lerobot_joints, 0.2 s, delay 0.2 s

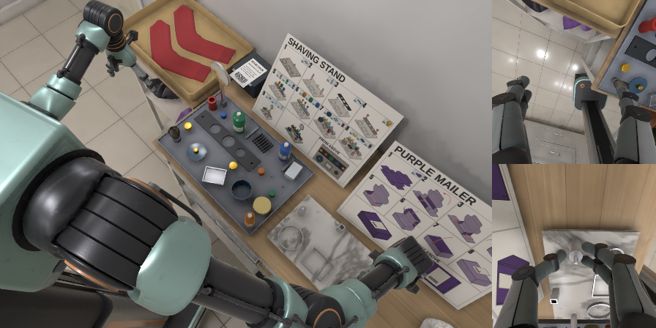R joints -1 49 51 56 -65 163, 322 -645 70, 0 0 -100, -97 25 0, 22, tips 0 -20 146, 12 20 147, -12 18 146. L joints 14 -1 92 -1 -106 90, 491 230 189, 0 0 -100, 0 -100 0, 126, tips 0 75 145, 12 -74 147, -12 -74 147. Torso joints 918. Base. Camera 62 -400 1032, 36 20 -91, 47 -88 0
{"right_j1.pos": -1.0, "right_j2.pos": 48.6, "right_j3.pos": 51.1, "right_j4.pos": 56.2, "right_j5.pos": -64.7, "right_j6.pos": 163.3, "right_grip.pos": 17, "right_thumb_x.pos": 0.0, "right_thumb_y.pos": -20.1, "right_thumb_z.pos": 145.9, "right_index_x.pos": 11.5, "right_index_y.pos": 19.6, "right_index_z.pos": 147.0, "right_middle_x.pos": -11.5, "right_middle_y.pos": 18.2, "right_middle_z.pos": 146.4, "left_j1.pos": 14.3, "left_j2.pos": -1.0, "left_j3.pos": 92.0, "left_j4.pos": -1.0, "left_j5.pos": -106.3, "left_j6.pos": 90.0, "left_grip.pos": 100, "left_thumb_x.pos": 0.0, "left_thumb_y.pos": 75.2, "left_thumb_z.pos": 145.4, "left_index_x.pos": 11.5, "left_index_y.pos": -74.1, "left_index_z.pos": 146.5, "left_middle_x.pos": -11.5, "left_middle_y.pos": -74.1, "left_middle_z.pos": 146.5, "t1.pos": 918.2, "forward.pos": 0.0, "left.pos": 0.0, "turn_left.pos": 0.0}

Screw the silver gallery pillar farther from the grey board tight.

{"right_j1.pos": -1.4, "right_j2.pos": 48.7, "right_j3.pos": 51.5, "right_j4.pos": 56.7, "right_j5.pos": -64.6, "right_j6.pos": 127.6, "right_grip.pos": 20, "right_thumb_x.pos": 0.0, "right_thumb_y.pos": -21.7, "right_thumb_z.pos": 145.9, "right_index_x.pos": 11.5, "right_index_y.pos": 21.5, "right_index_z.pos": 147.0, "right_middle_x.pos": -11.5, "right_middle_y.pos": 21.1, "right_middle_z.pos": 146.4, "left_j1.pos": 14.3, "left_j2.pos": -1.0, "left_j3.pos": 92.0, "left_j4.pos": -1.0, "left_j5.pos": -106.3, "left_j6.pos": 90.0, "left_grip.pos": 100, "left_thumb_x.pos": 0.0, "left_thumb_y.pos": 75.2, "left_thumb_z.pos": 145.4, "left_index_x.pos": 11.5, "left_index_y.pos": -74.1, "left_index_z.pos": 146.5, "left_middle_x.pos": -11.5, "left_middle_y.pos": -74.1, "left_middle_z.pos": 146.5, "t1.pos": 918.2, "forward.pos": -0.1, "left.pos": 0.1, "turn_left.pos": 0.0}
